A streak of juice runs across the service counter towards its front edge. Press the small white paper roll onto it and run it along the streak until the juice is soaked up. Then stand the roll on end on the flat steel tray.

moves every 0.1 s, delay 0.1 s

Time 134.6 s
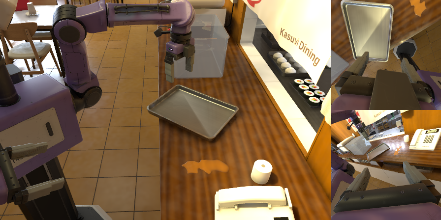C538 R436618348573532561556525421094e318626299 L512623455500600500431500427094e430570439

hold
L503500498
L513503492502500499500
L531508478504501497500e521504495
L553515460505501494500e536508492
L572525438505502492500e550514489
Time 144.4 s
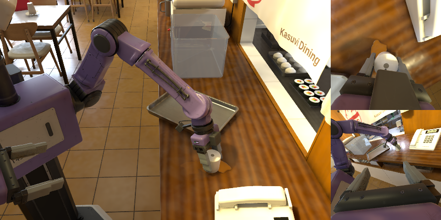C538 R436618348573532561556525421094e318626299 L541675397528593476436500423058e459580438

L519502499
L518502498
L518502497
L517502496
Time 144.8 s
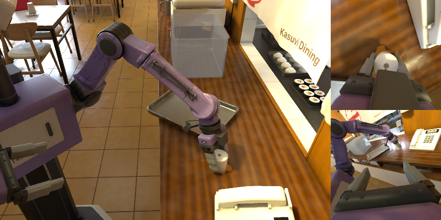C538 R436618348573532561556525421094e318626299 L546675397528593476436500423058e463582437

L516502496
L516502496
L515502498
L514502502
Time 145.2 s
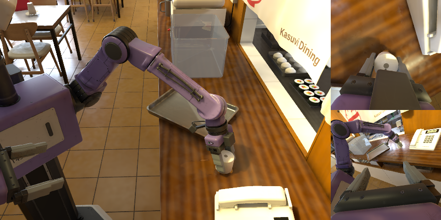C538 R436618348573532561556525421094e318626299 L551675396528593476436500423058e466585437

L509502506e505504499
L504502510e501500502
L495502511e496495503
L487502510e491491505
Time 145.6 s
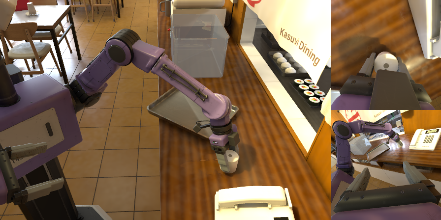C538 R436618348573532561556525421094e318626299 L554675397528593476436500423058e468586437

L478502509500500500500e485487505
L471502507
L467502505
L464502503
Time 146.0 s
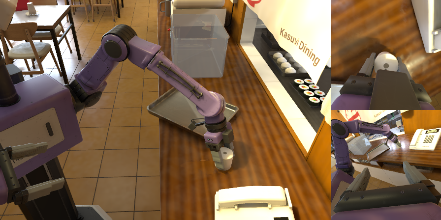C538 R436618348573532561556525421094e318626299 L549675400529593476436500423058e465583438

L464502500
L463502499
L463502498
L463502497
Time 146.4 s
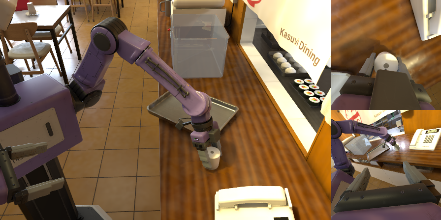C538 R436618348573532561556525421094e318626299 L539675400529593476436500423058e457578439

L463502497
L464502497
L468501498
L474499498
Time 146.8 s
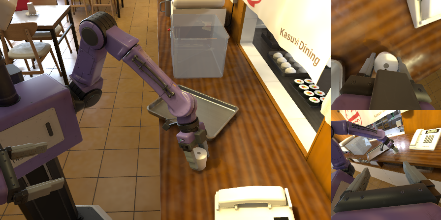C538 R436618348573532561556525421094e318626299 L527675399529593476436500423058e449574440

L483493499
L491487501
L497481503
L499479504
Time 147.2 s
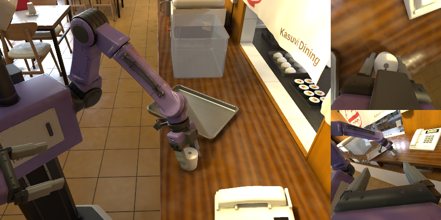C538 R436618348573532561556525421094e318626299 L521673399529593476436500423058e444572440

L500483503
hold
hold
hold
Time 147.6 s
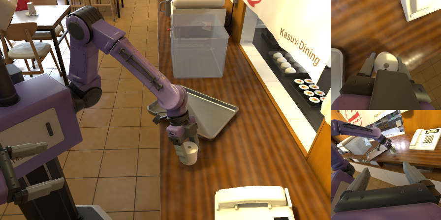C538 R436618348573532561556525421094e318626299 L521668400529593476436500423058e441571442

hold
hold
L502493507
L504487515e494497506
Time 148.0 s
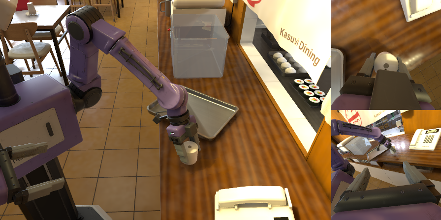C538 R437618348573532561556525421094e318626299 L521668400529593476436500423058e441571442

L507481528500498500500e486497499
L510478539500495500500e482498491
L513482551500490500500e484499490
L516487560500485500500e491499495
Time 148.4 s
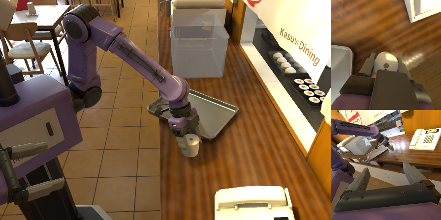C538 R437618348573532561556525421094e318626299 L523663407529593476437500422058e437570442

L518494567500481500500e499500499
L519498570501480500500e504502494
L519500572501479500500e508504488
L519500572501479500500e513507483
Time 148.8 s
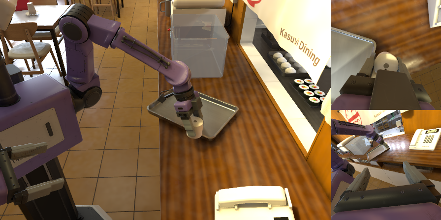C538 R436618348573532561556525421094e318626299 L528660426532593481452499412058e436570441

L519499571501479499500e517507486
L518500570501479499500e522509489
L517504564501481499500e525509492
L514511557500483500500e527509497
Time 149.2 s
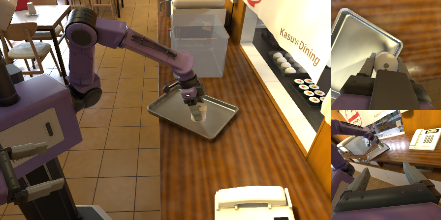C538 R436618348573532561556525421094e318626299 L534660448536593489472500404058e441572438

L511520542
L507528528501493500500
L504530516501497500500
L502527509
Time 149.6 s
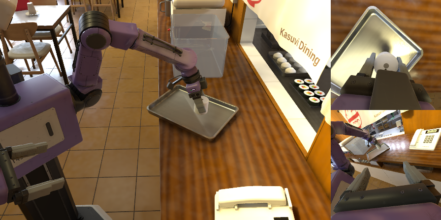C538 R437618348573532561556525421094e318626299 L538665463537593494486499401058e449574438

L500522505
L500516502
L499510501
L500505500
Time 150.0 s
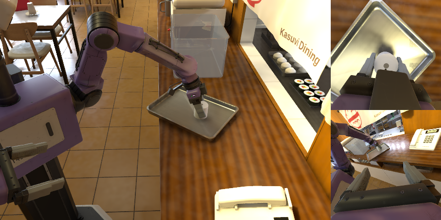C538 R437618348573532561556525421094e318626299 L538673466537593495488500401058e454576441

hold
hold
hold
L500501500500500500536
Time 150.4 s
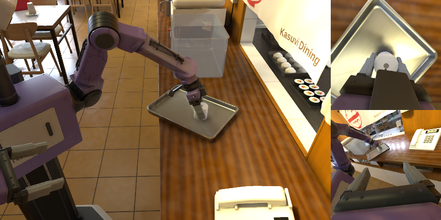C538 R436618348573532561556525421094e318626299 L538674466537593495488500401058e454576441

hold
hold
hold
L499498500
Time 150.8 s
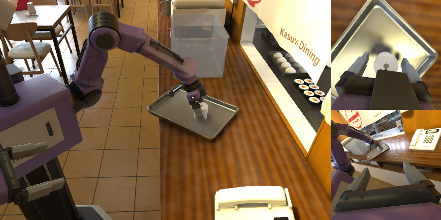C538 R437618348573532561556525421094e318626299 L538674466537593495488500401094e454576441

L498492500
L495484501
L492473501
L489464501e477493490
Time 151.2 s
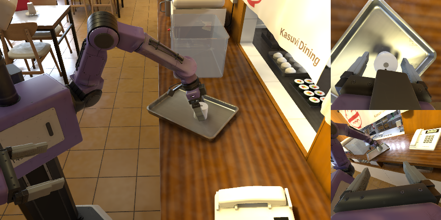C538 R437618348573532561556525421094e318626299 L538672466537593495488500401094e453575441

L488456501e475496482
L487452502e474497480
L487453501e475497484
L488456501e476497490
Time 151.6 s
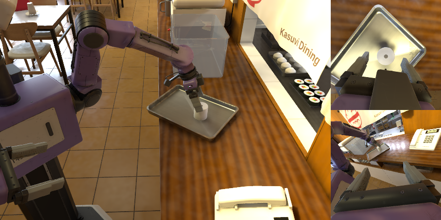C538 R436618348573532561556525421094e318626299 L534660466537593495488500401094e445573436

L490464501
L492472502
L495483501
hold
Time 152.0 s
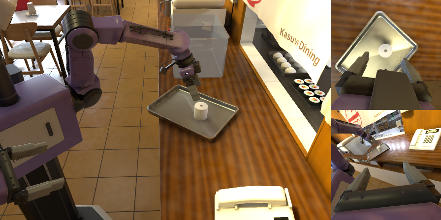C538 R436618348573532561556525421094e318626299 L531647467537593495488500401094e438572434

hold
hold
hold
hold
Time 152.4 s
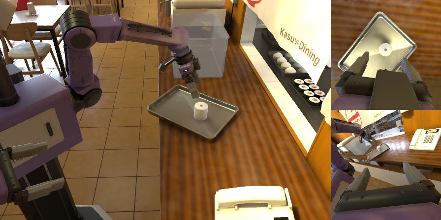C538 R437618348573532561556525421094e318626299 L530645467537593495488500401094e437572434

hold
hold
hold
hold
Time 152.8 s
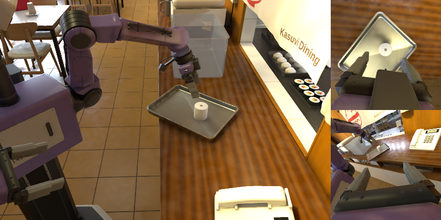C538 R436618348573532561556525421094e318626299 L530645467537593495488500401094e437572434

hold
hold
hold
hold
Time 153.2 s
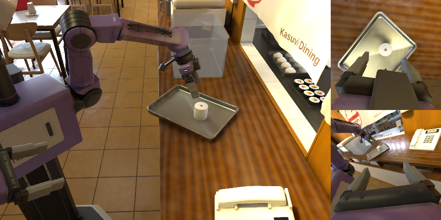C538 R436618348573532561556525421094e318626299 L530645467537593495488500401094e437572434

hold
hold
hold
hold
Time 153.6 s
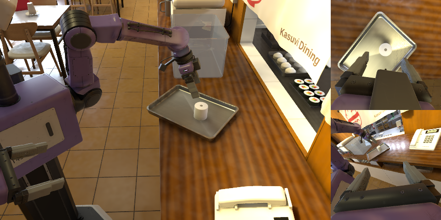C538 R436618348573532561556525421094e318626299 L530645467537593495488500401094e437572434

done
